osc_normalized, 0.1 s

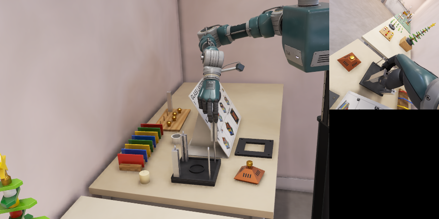R 418 56 206, 2 1 -100, 36 93 1, 18, tips 15 31 124, 24 63 125, 6 63 125, -10 43 56, -22 42 51. Base. Camera 676 1216 714, -6 -93 -36, -99 10 -9

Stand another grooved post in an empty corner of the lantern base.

[0.006, 0.001, -0.121, 0.000, 0.000, 0.000, 0.95, 0.000, 0.000, 0.000, 0.000, 0.000, 0.000, 0.000, 0.000, 0.000, 0.000, 0.000, 0.000, 0.000, 0.000, 0.000, 0.000, 0.000, 0.000]
